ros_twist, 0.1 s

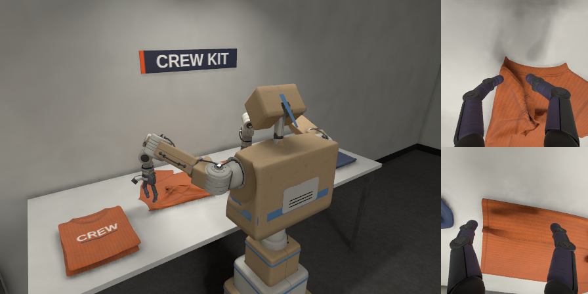R 460 -198 901, -1 -1 -100, -17 99 0, 126, tips 0 -75 146, 0 74 147. L 505 377 867, 0 0 -100, 98 21 0, 39, tips 0 28 146, 0 -27 147. Base. Camera -691 743 1633, 77 -51 -37, -55 -84 1

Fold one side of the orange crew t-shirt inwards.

right_twist: {linear: {x: 0.000, y: 0.000, z: 0.000}, angular: {x: 0.00, y: 0.00, z: 0.00}}
right_gripper: {position: 0.126}
right_thumb: {thumb_x: 0.000, thumb_y: 0.000, thumb_z: 0.000}
right_index: {index_x: 0.000, index_y: 0.000, index_z: 0.000}
left_twist: {linear: {x: 0.015, y: -0.038, z: -0.010}, angular: {x: 0.00, y: 0.01, z: 0.57}}
left_gripper: {position: 0.039}
left_thumb: {thumb_x: 0.000, thumb_y: 0.000, thumb_z: 0.000}
left_index: {index_x: 0.000, index_y: 0.000, index_z: 0.000}
cmd_vel: {linear: {x: 0.000, y: 0.000}, angular: {z: 0.00}}
